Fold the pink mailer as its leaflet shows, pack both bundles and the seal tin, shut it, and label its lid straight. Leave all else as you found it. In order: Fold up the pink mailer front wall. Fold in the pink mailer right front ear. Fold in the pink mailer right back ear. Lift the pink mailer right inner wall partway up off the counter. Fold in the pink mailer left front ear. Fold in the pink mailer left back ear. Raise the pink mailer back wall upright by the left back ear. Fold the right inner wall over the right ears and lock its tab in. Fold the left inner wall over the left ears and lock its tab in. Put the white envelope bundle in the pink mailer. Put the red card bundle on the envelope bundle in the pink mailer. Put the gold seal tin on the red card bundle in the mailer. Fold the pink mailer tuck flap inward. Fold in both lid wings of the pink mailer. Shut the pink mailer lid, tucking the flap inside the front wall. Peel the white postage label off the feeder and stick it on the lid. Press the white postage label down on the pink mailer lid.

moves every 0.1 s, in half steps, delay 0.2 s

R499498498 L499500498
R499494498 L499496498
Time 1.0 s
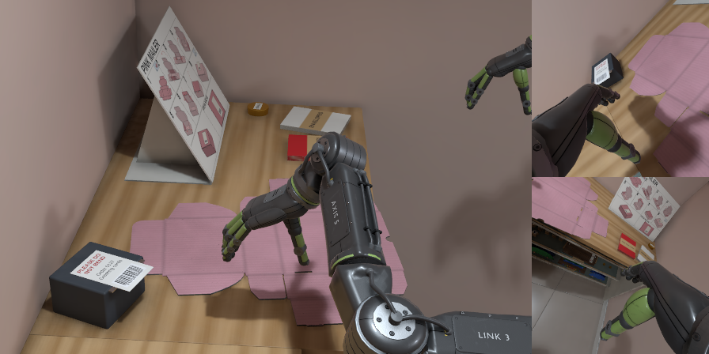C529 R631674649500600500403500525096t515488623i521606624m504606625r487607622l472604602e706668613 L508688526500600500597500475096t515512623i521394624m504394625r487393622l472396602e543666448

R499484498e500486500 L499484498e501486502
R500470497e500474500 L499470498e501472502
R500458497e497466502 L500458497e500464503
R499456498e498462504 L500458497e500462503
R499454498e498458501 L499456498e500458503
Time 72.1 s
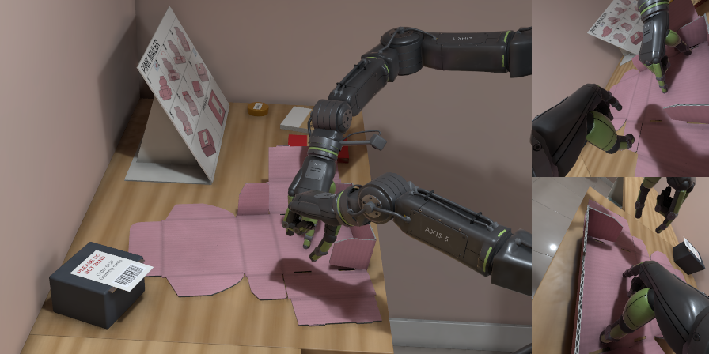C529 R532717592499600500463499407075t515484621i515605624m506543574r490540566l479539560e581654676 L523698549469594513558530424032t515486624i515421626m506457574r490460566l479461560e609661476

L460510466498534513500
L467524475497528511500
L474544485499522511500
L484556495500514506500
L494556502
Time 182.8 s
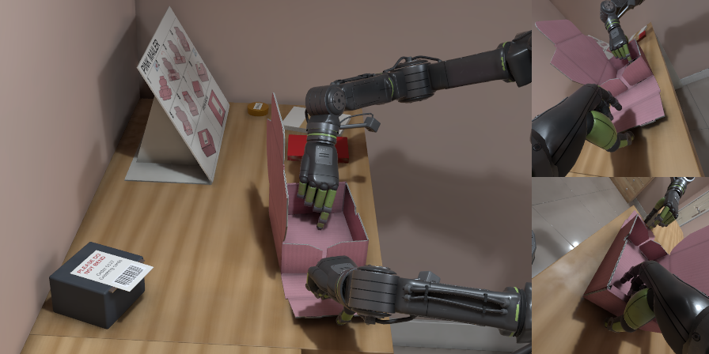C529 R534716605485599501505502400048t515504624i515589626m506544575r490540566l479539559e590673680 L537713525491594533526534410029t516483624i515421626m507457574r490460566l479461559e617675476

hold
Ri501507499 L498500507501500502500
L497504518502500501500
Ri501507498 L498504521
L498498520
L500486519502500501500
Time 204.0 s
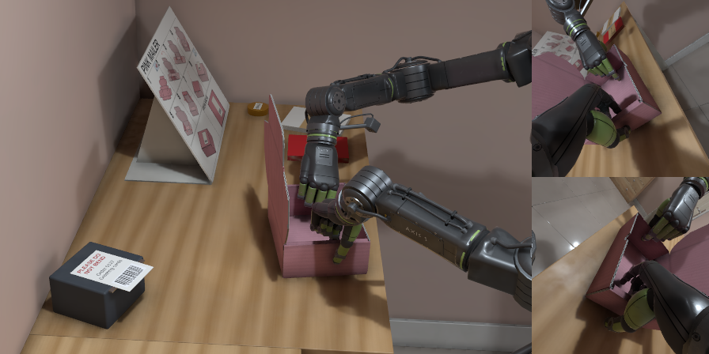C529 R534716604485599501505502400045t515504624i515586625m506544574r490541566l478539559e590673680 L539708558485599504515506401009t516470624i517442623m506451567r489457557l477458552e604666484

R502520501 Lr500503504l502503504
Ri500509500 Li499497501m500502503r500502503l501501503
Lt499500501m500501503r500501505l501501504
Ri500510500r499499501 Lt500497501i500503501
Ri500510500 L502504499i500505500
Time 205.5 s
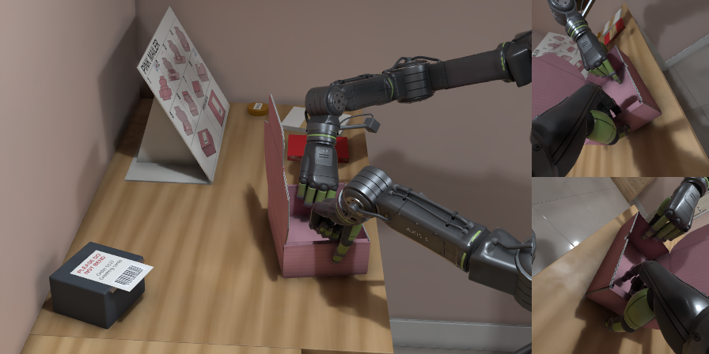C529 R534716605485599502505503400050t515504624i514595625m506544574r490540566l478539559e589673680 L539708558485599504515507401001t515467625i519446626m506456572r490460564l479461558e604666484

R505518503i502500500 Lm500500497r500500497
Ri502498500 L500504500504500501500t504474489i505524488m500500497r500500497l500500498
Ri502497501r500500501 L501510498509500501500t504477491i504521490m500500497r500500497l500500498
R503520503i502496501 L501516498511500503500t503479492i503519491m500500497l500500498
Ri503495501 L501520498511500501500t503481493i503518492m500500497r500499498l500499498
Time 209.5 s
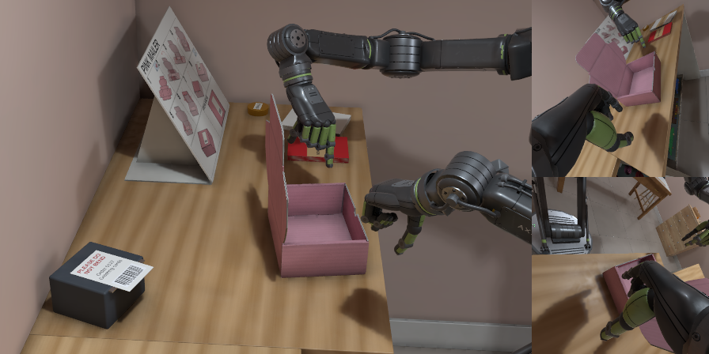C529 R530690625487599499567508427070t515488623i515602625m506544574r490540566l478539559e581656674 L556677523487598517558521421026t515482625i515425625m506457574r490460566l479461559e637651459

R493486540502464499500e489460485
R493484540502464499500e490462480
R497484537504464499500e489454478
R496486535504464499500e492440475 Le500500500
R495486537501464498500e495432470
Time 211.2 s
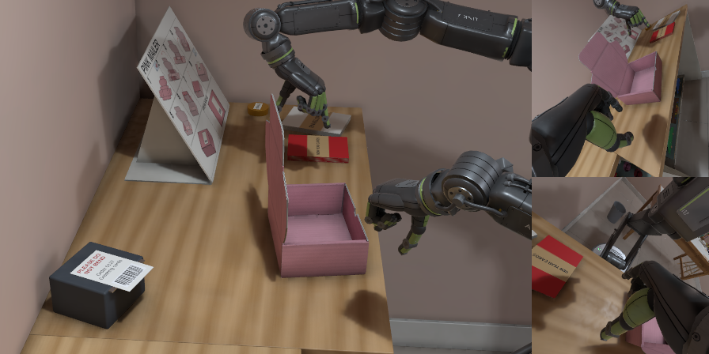C529 R526682645492600497599508486070t515488623i515602625m506544574r490540566l478539559e576628661 L556677523487598517559521422026t515482625i515425625m506457574r490460566l479461559e639650458

L502498501
L502498501
R502500501
Rt500499500i500506498m500500502
Rt500493497i501513495m499505515r500500503l500500502
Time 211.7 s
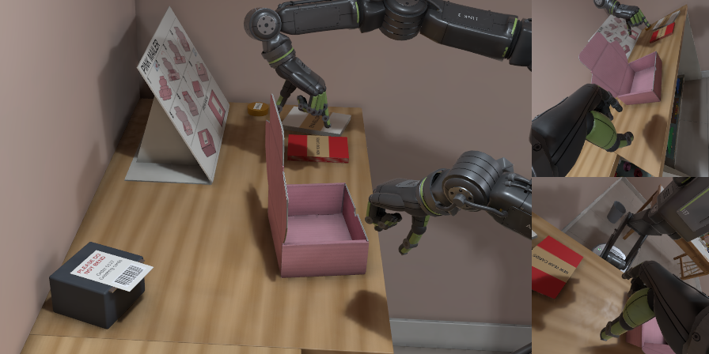C529 R526682646492600497599508486070t515488623i515602625m506544574r490540566l478539559e577628661 L556677523487598517559521422026t515482625i515425625m506457574r490460566l479461559e639650458

Rt498485492i503521489m498530536r498512532l501499516
Rt501481488i505520487m498560537r496549548l497523542
Rt500484487i504514489m499572519r497585533l492566537
Rt503490491i503509491m500559498r499572509l489584505
Rt501495495i501505494r501539493l491561482
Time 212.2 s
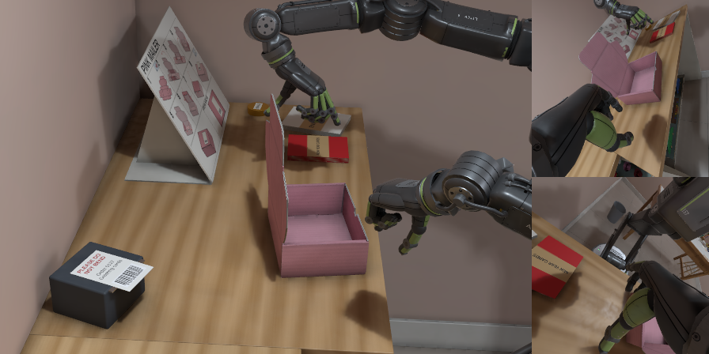C529 R526683646492600497599508486096t515471614i519623615m504585615r487566610l477547593e577628661 L556677523487598517559521422026t515482625i515425625m506457574r490460566l479461559e639650458

Rt499498498r501515493l500522485
Rt499500500i500498501m500501500r500507497l502505495
R504498505500508500500t499504504i500495504m500495504r500498503l503500501
R504500511500518500500r500496504
R506502519500532500500t500505504i500495504m500495504r500495504l501498503
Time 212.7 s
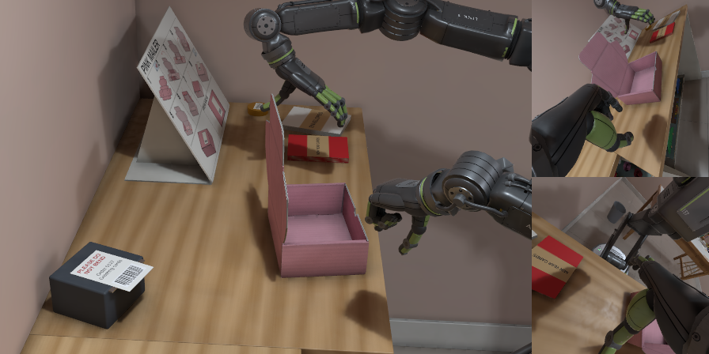C529 R526683646492600497599507486096t515464607i521628608m504629609r487628607l470622587e577628661 L556677523487598517559521422026t515482625i515425625m506457574r490460566l479461559e639650458

R508506525500546500500t500505504i500496504m500496504l501497503
R507506531499560498500
R507508538499572498500t500502501i501500500m499500500e529500568
R508510541499580498500t500503501i500497501m500498500e539496580
R509508543498582499500t500501500i500499500m500499500e546506588
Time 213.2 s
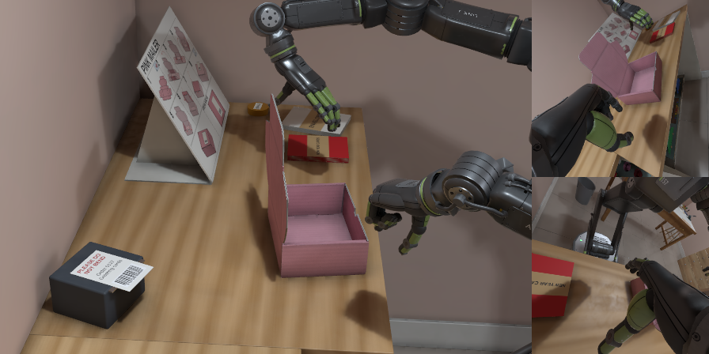C529 R527684652492600501584507446096t515472614i521622614m504622616r487623611l471619590e579629671 L556677523487598517559521422026t515482625i515425625m506457574r490460566l479461559e639650458

R509508543498582499500i500497502m500498501e554504586
R507508542498582499500t500505503i500495503m500498501
R506508540498582501500t500510505i500493503m500496501
R508510541498580501500m500497501
R508508541498580499500t500495497i500505497m500503499
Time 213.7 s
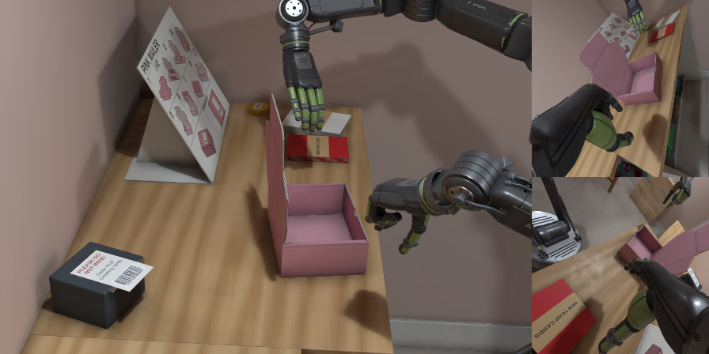C529 R529688664496600505521505402096t515475615i521617616m504620616r487623611l471619591e593629694 L556676523487598517559521422026t515482625i515425625m506457574r490460566l479461559e639650458

R508508541498582499500i500507497
R507508542498582501500
R507508542498582501500
R508508539498582501500
R508510539498582501500e548518527
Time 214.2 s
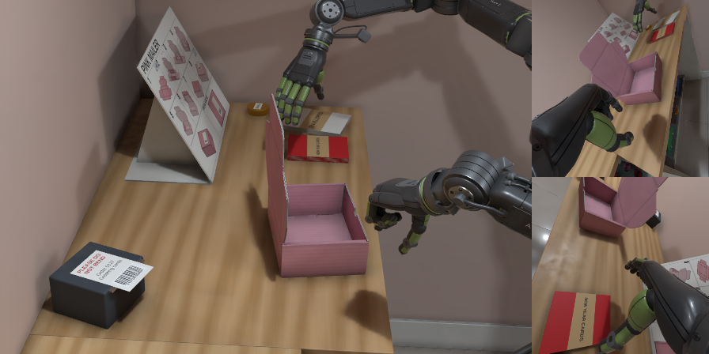C529 R531691676500600505446504416096t515474614i521621614m504622615r487623611l471619591e612630711 L556676523487598517559521422026t515482625i515425625m506457574r490460566l479461559e639650458

R508510539498582501500e542524523
R507510542498584501500e536512516
R507508542498582501500e522512510
R507508542498582501500
R507510544499584502500
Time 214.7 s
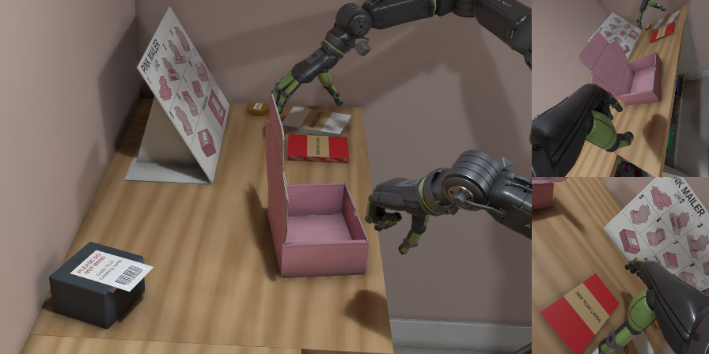C529 R533694687502600502402503479096t515474614i521621614m504622615r487623611l471619591e625633718 L556677523487598517559521422026t515482625i515425625m506457574r490460566l479461559e639650458

R507508542501584502500
R507508542501582502500
R507510542501582502500
R508510541500582500500e461488483
R508510539500584500500e453484477
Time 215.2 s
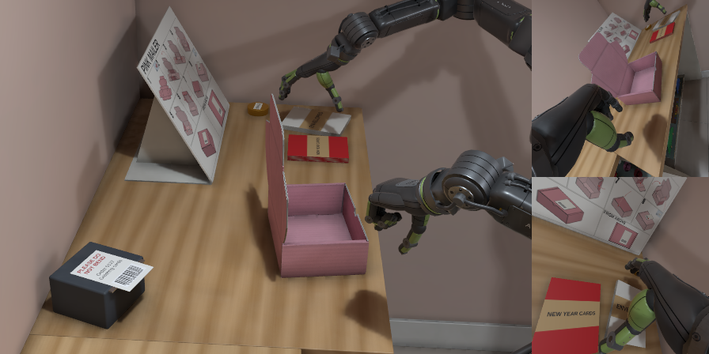C529 R535697698501600500416501554096t515474614i521621614m504622615r487623611l471619591e625635718 L556676523487598517559521422026t515482625i515425625m506457574r490460566l479461559e639650458

R507510542502584499500e450490473
R508510541502582499500e449496472
R507508538502578501500e453494470
R507508536502570501500
R507506529500560500500
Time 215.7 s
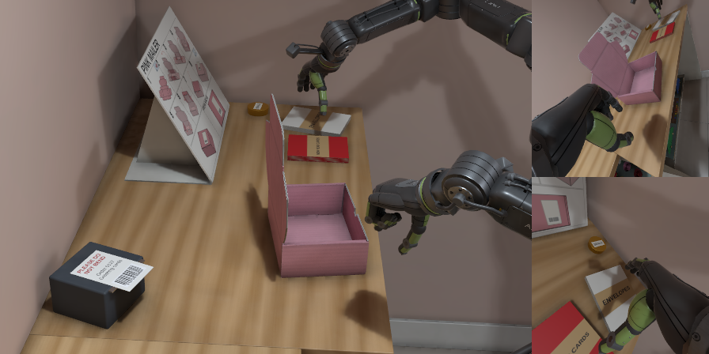C529 R536700710500600500479500598096t515474614i521621614m504622615r487623611l471619591e613633712 L556676523487598517559521422026t515482625i515425625m506457574r490460566l479461559e639650458

R505504524500550500500
R504502520502538499500
R504502513500528500500
R504514511500518500500
R502534512
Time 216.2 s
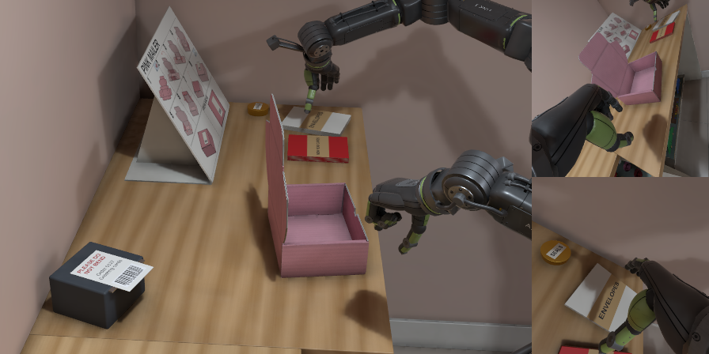C529 R537702717500600501528499596096t515474614i521621614m504622615r487623611l471619591e604634706 L556676523487598517559521422026t515482625i515425625m506457574r490460566l479461559e639650458

R501542510
R502540508
R503530503
R502518501
R502506499e497498497
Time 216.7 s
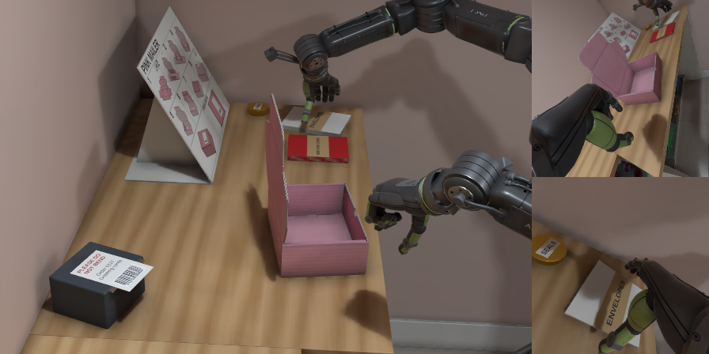C529 R538712720501600501533499594096t515474614i521621614m504622615r487623611l471619591e601638704 L556676523487598517559521422026t515482625i515425625m506457574r490460566l479461559e639650458

R501500498e497496497
Re497496497
hold
hold
R502498501
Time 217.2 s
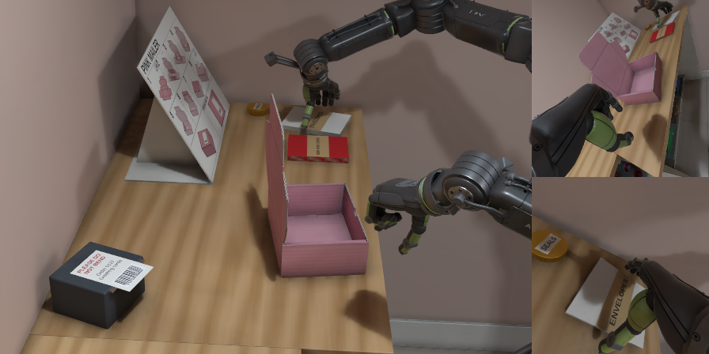C529 R538714720500600501533499594096t515474614i521621614m504622615r487623611l471619591e601639703 L556677523487598517559521422026t515482625i515425625m506457574r490460566l479461559e639650458

hold
R502498499
hold
R501498498
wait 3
R502500501
R505502503
R506506505
R506508505
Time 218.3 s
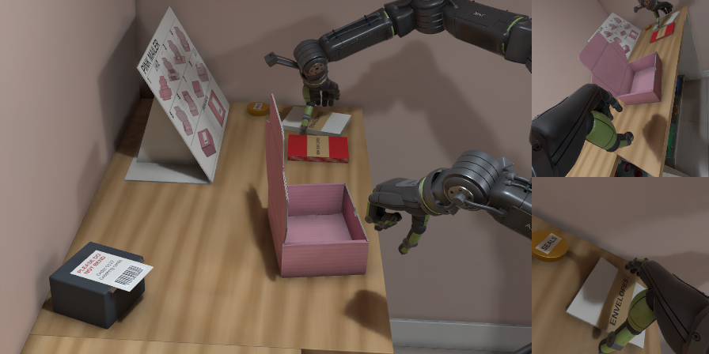C529 R538714720500600501533499595096t515474614i521621614m504622615r487623611l471619591e601639703 L556676523487598517559521422026t515482625i515425625m506457574r490460566l479461559e639650458

R505508503
R504508499
R502508499
R502508499
R502510499
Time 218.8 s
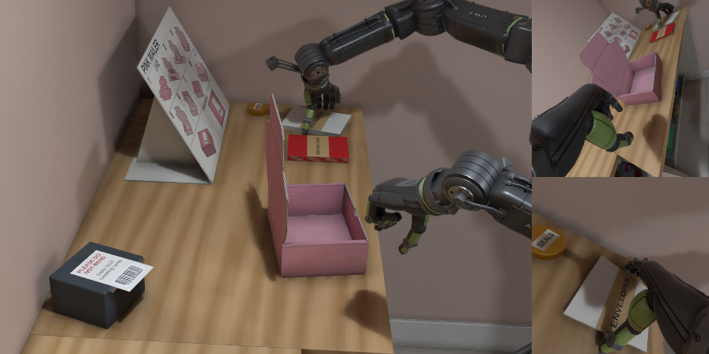C529 R539717720500600501533499595096t515474614i521621614m504622615r487623611l471619591e601640704 L556676523487598517559521422026t515482625i515425625m506457574r490460566l479461559e639650458

R500510500
R500508500
R502496499t501498499
Rm501499501
R502498501
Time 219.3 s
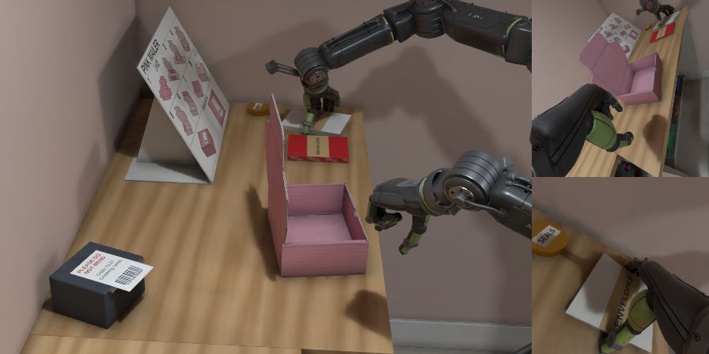C529 R538719720500600502533498594096t514474614i521621614m504623615r487623611l471619591e600641703 L556676523487598517559521422026t515482625i515425625m506457574r490460566l479461559e639650458

hold
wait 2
Rt500505504i500492506m500492506r500492506l501494506
Rt500512508i500489508m500488508r500488508l501491508
Ri500487508m500487508r500488508l500490508
Rt500508504i500493504m500484507r500489505l500489508
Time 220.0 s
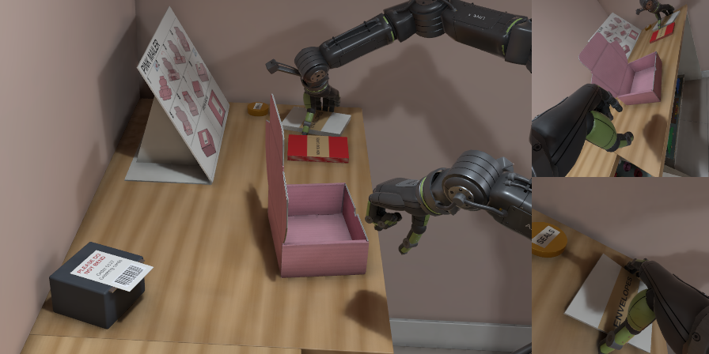C529 R539718720500600502533498594096t515474616i521617618m504621617r487619615l472616594e600641703 L556676523487598517559521422026t515482625i515425625m506457574r490460566l479461559e639650458

Rt500503501i500495502m500496500r500499500l500495503
R499506498t500507501i500492502m499495499r500498500
R501504498t500515504i500488503m500494500
R501502498t500516504m500494501r501499500
Rt500519505i500483506m500490504r501498501l499500500
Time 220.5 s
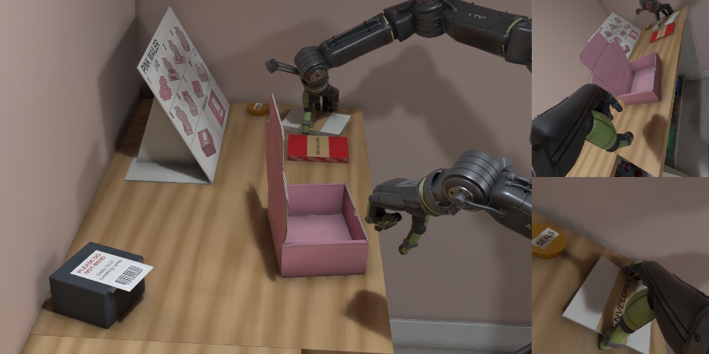C529 R539718720501600502533497594096t515478618i521612621m504616620r487611619l473603603e600641703 L556677523487598517559521422026t515482625i515425625m506457574r490460566l479461559e639650458

R502500499
Rt499516504i499481507r500496501
Ri499480507r500494502
hold
hold
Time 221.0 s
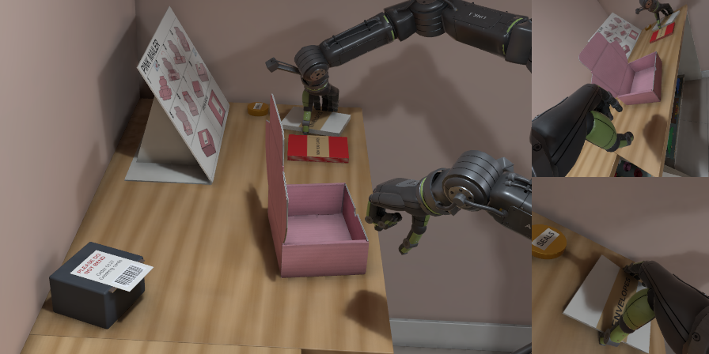C529 R539717720501600502533498594096t516482620i521614621m504613621r488613619l472600604e600640703 L556676523487598517559521422026t515482625i515425625m506457574r490460566l479461559e639650458

R501502498t498515504i499481507m501494502
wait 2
R501498498
R501492498
R502482499
R502472499
R502460499t498517504i499482506m501497500
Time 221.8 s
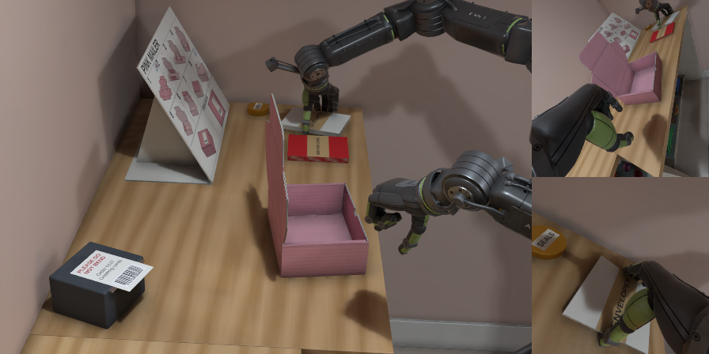C529 R538717720501600502533498594096t515480620i521613621m504612623r488611619l472600604e601640704 L556677523487598517559521422026t515482625i515425625m506457574r490460566l479461559e639650458

R504450499498496501500
R508446491501484502500
R512446484503472503500t501511502i500495501m499490503r500499500l500503499
R514446477505466503500r500495502
R513458479505472503500t501491500i501512497m499499502r500498501
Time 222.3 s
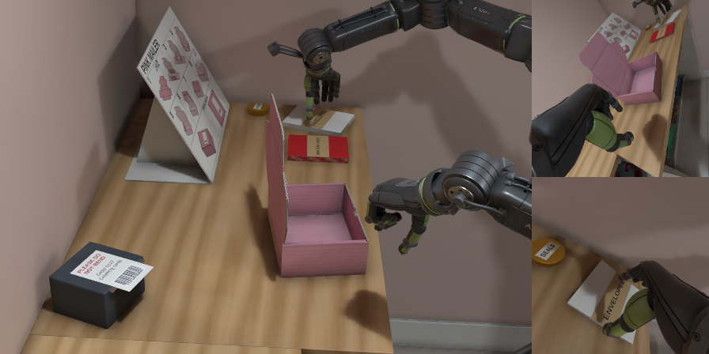C529 R539706719500600501528499596090t514496623i520594628m505609623r488607621l472601604e605636707 L556676523487598517559521422026t515482625i515425625m506457574r490460566l479461559e639650458

R507480489502486501500m500503500
hold
hold
R500510508500510500500t500495498i500507497m500507498r500507497l500506496
R500520515498520499500t500487493i500516490m500516491r500515492l499515488
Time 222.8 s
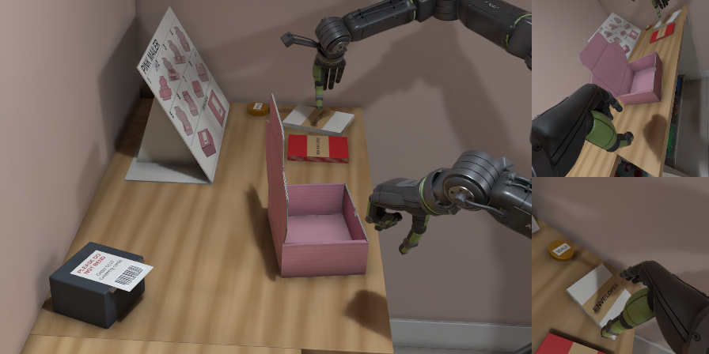C529 R541698716498600504509496600096t515490624i521603625m504605625r488605622l472603603e611633711 L556676523487598517559521422026t515482625i515425625m506457574r490460566l479461559e639650458

R501526516498522499500t504483490
R499526517498522499500t502487492i500511493m500510493
R500526519498522499500t499494496i500505496r500505496
R499526517498522499500l501500500
R500524513499516498500
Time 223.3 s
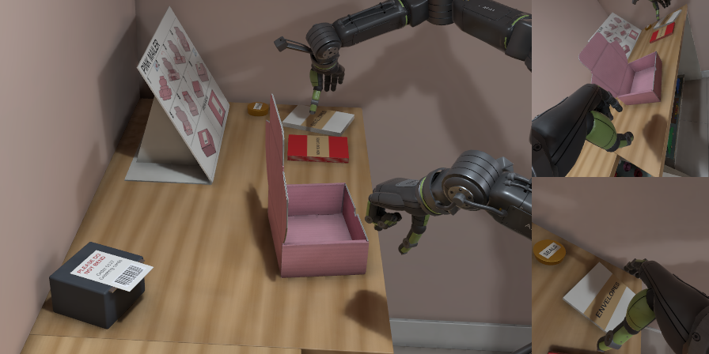C529 R540704719499600503524498597096t518474615i521619616m504620617r488619614l471618591e607636709 L556676523487598517559521422026t515482625i515425625m506457574r490460566l479461559e639650458

R500520508500510500500r500501500
R501518504500506500500
R502516501l500501500
R502514499
R502512499
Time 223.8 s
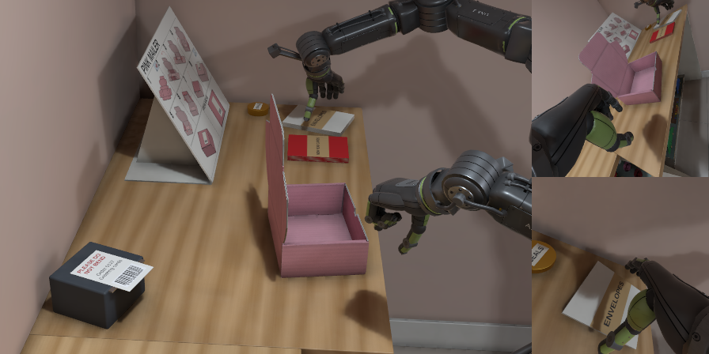C529 R540711723501600501537498593096t515472614i521621614m504622615r488623612l472618591e603639706 L556676523487598517559521422026t515482625i515425625m506457574r490460566l479461559e639650458

R502506499
hold
hold
hold
hold
hold
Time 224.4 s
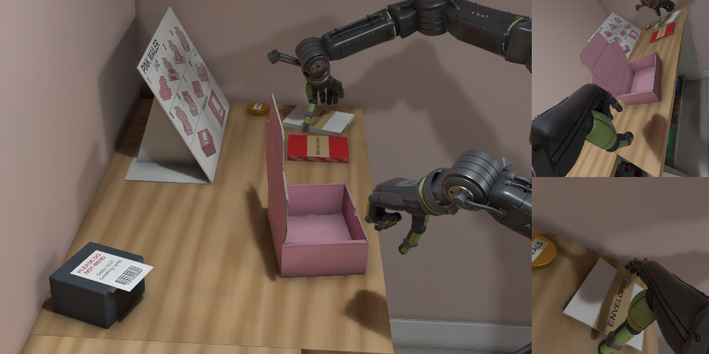C529 R540714723501600502537498593096t515472614i521621614m504622615r488623612l471618591e603640705 L556676523487598517559521422026t515482625i515425625m506457574r490460566l479461559e639650458

R501496498
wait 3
R502500499498502501500
R502506499
R502508499500502500500
R502508499
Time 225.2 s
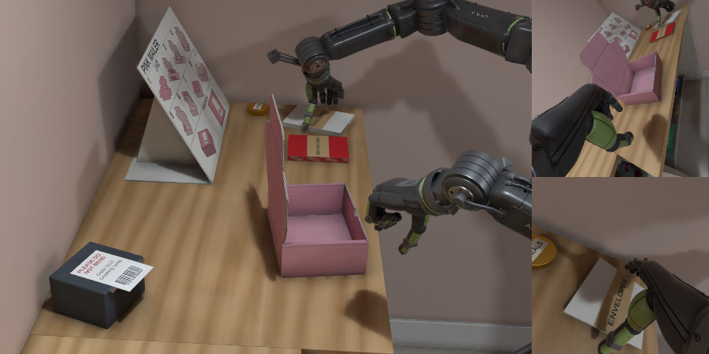C529 R540714722501600501538499593096t515472614i521621614m504622615r488623612l471618591e602640705 L556676523487598517559521422026t515482625i515425625m506457574r490460566l479461559e639650458

R502508499
R502508501
R502508501
R502508499
R502508499
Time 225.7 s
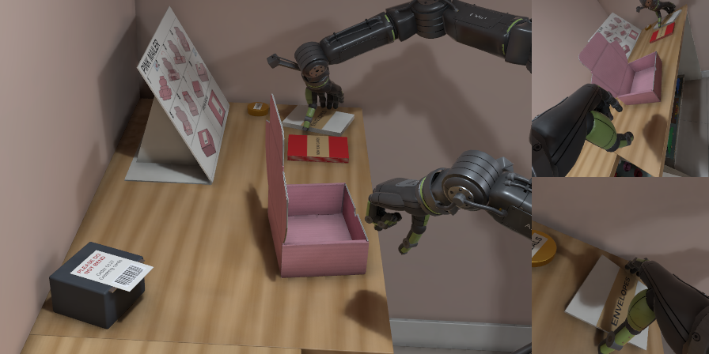C529 R540717722501600501538499592096t515472614i521621614m504622615r488623612l471618591e602642705 L556676523487598517559521422026t515482625i515425625m506457574r490460566l479461559e639650458

R502508499
R502508499
R502498499
hold
hold
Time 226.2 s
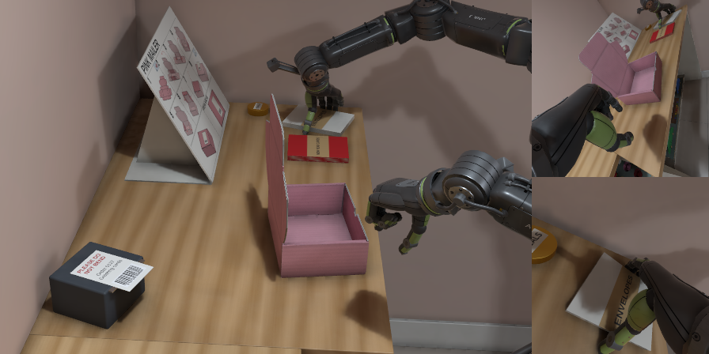C529 R540719722501600501538498592096t515472614i521621614m504622615r488623612l471618591e601643704 L556676523487598517559521422026t515482625i515425625m506457574r490460566l479461559e639650458

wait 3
Rt500502501i500497502m500497502r500495503l500497503
Rt500511507i500489508m500488508r500487508l500489509
Rt500512507r500487508
R502502499i500490507m500486508r500488506l501489508
Rt500503502i500496502m500493502r500499500l500497502
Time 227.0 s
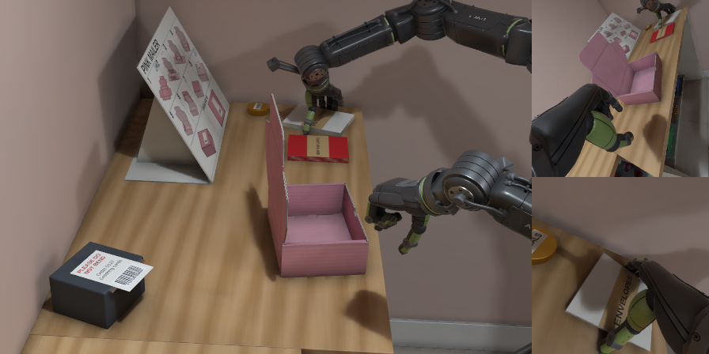C529 R540718722501600501538498592096t515475616i521618617m504621617r488617615l471614595e601643704 L556676523487598517559521422026t515482625i515425625m506457574r490460566l479461559e639650458

R499506498t500503500i500493502m500495500r500499500
Rt500512503i500490503m500494500
R501504496t500516504i500489503m500494501l500502499
R501502498m500493501r500497501
Rt500517505i500484506m500490504r500496501l500499501
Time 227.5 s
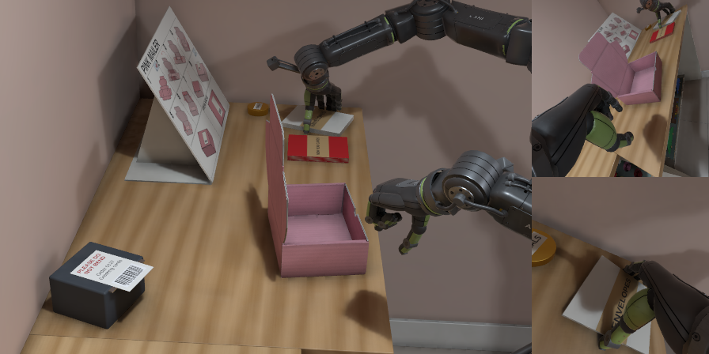C529 R540718723501600502538498592096t515479618i521612621m504617620r488611619l472604603e601643704 L556677523487598517559521422026t515482625i515425625m506457574r490460566l479461559e639650458

Ri499483506
R502502499t499516504m500492504
hold
R501502498
hold
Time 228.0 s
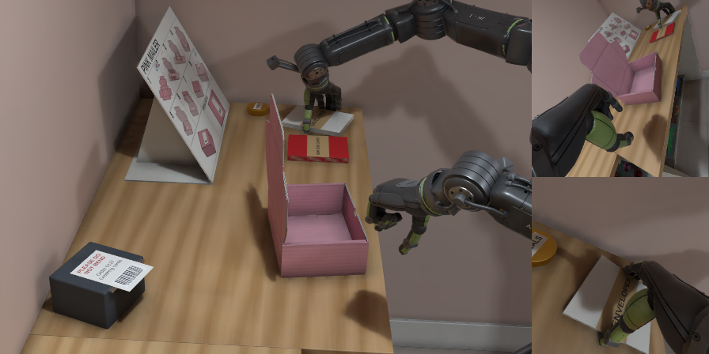C529 R540717722501600502538498592096t515481619i521613621m504614621r487612619l472603603e601642704 L556676523487598517559521422026t515482625i515425625m506457574r490460566l479461559e639650458

hold
R502500499
R502496499t498515503i500482506m500494501r501494502
R501492498
R502486499
R504478499
R504474499
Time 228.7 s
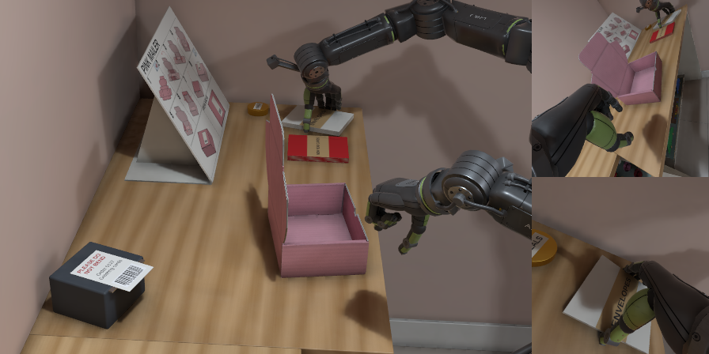C529 R540717722501600501538498592096t516482620i521614621m504613622r488612619l472603603e601642704 L556677523487598517559521422026t515482625i515425625m506457574r490460566l479461559e639650458

R502468499
R501460498501498502500t497514503i500481506m501496501r500493502
R503448482502486501500
R505442469502472501500
R504446457503466503500
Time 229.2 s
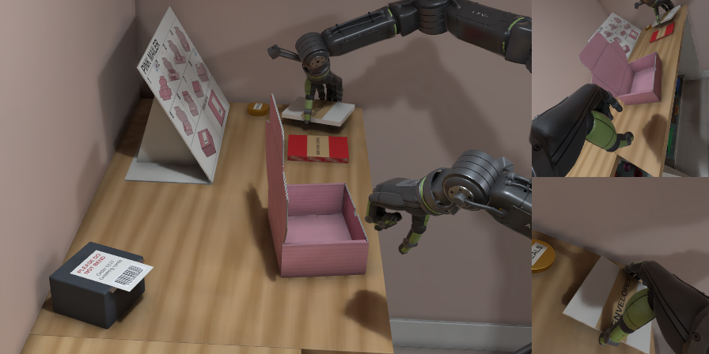C529 R540710722500600501538499593096t516482620i521614621m504613622r488612619l472603603e604639706 L556676523487598517559521422026t515482625i515425625m506457574r490460566l479461559e639650458

R503456449505466503500
R501470441505466503500e510484505
R497480436503466503500e504482501
R496484432503466503500
R495486430503464503500
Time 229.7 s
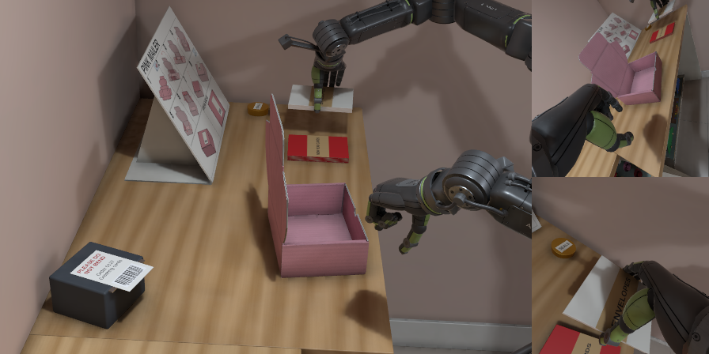C529 R540698710497600505509496600096t515482620i521613621m505613622r488612619l472603603e609634710 L556676523487598517559521422026t515482625i515425625m506457574r490460566l479461559e639650458

R495484430503464503500t496514503r501492503
R498484432503466503500
R498486434503466503500
R496486432503466503500m500497500r500490503
R496486432505466503500e486484488
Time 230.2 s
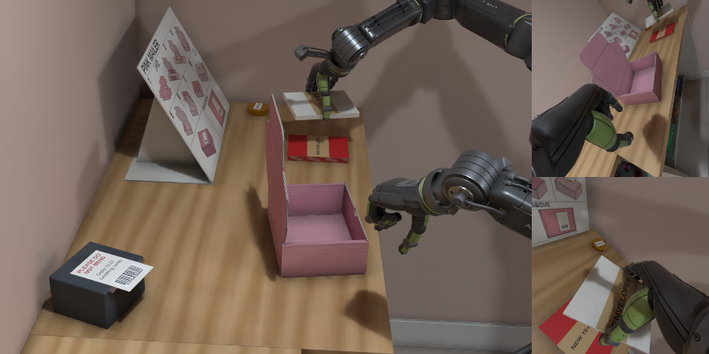C529 R538694691492600506475492597096t515482620i522613621m505613622r488612619l472603603e608632709 L556676523487598517559521422026t515482625i515425625m506457574r490460566l479461559e639650458

R496486432503466503500
R497484434503466503500
R496484432503466503500
R497486434503466503500
R496486432503464503500
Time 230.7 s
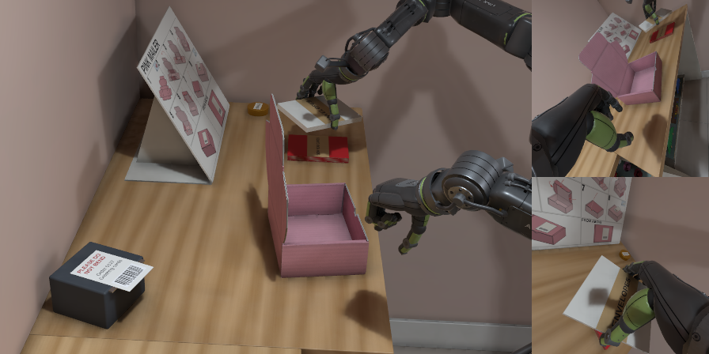C529 R536691672487599507445488583096t514482620i522613621m505613621r488612619l472603603e605630706 L556676523487598517559521422026t515482625i515425625m506457574r490460566l479461559e639650458

R497486434505464503500e485486484
R498486432503466503500e481486479
R498486432503466503500t498514503i499482506r500489503e481488479
R497486430503466503500
R499490423503466503500
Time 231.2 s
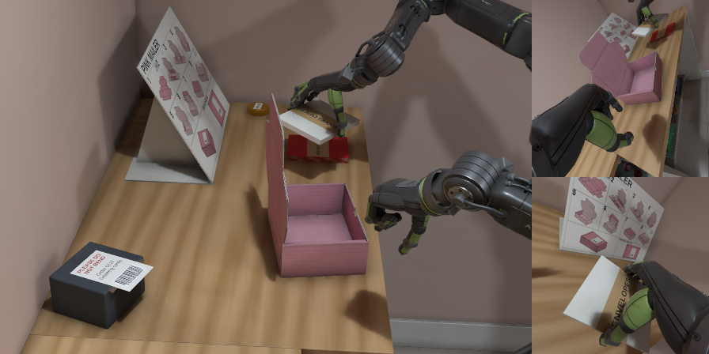C529 R535688653483598506422483560096t514482620i521613621m505613621r488612619l472603603e600627701 L556677523487598517559521422026t515482625i515425625m506457574r490460566l479461559e639650458

R501492420503466503500
R501494416503466503500e472490463
R502498411502466501500e468492457
R504498409502466501500e469492453
R504500409503466503500e468496451
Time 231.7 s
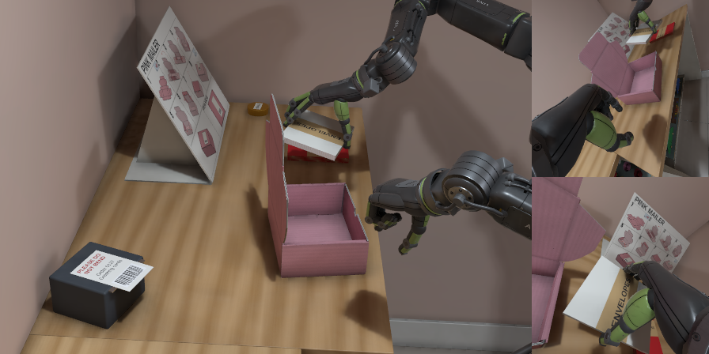C529 R533686631479598503407479530096t515482620i521613621m504613621r487611619l472603603e593625693 L556677523487598517559521422026t515482625i515425625m506457574r490460566l479461559e639650458

R506502410503468503500e470498449
R504500411501470504500e472500448
R502504418501474504500e473504446
R500508425501482502500e474504443
R498514432500490500500
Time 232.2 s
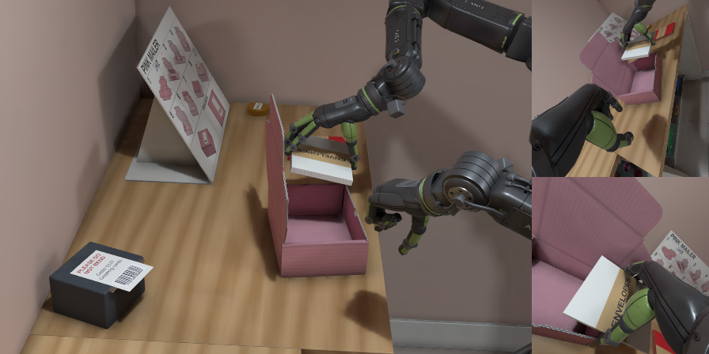C529 R534686605477597499403477500096t515482620i521613621m504613621r487611619l472603603e584624679 L556677523487598517559521422026t515482625i515425625m506457574r490460566l479461559e639650458

R496518439500496500500m500498500r501490503
R495518443
R496518447
R499510469
hold
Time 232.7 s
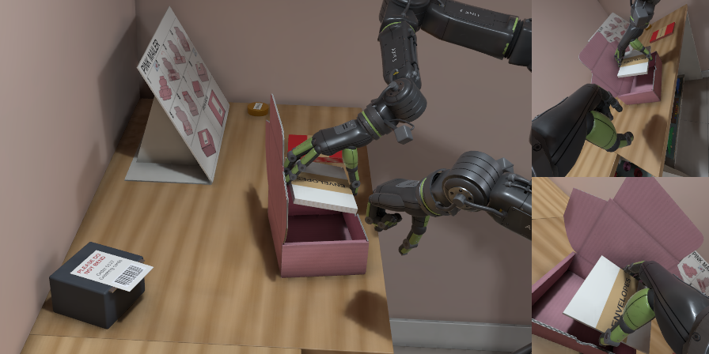C529 R532691586476597498403476490096t515482620i521613621m504613621r487611619l472603603e577627663 L556677523487598517559521422026t515482625i515425625m506457574r490460566l479461559e639650458

hold
hold
R501498502
hold
R498508501500500506500
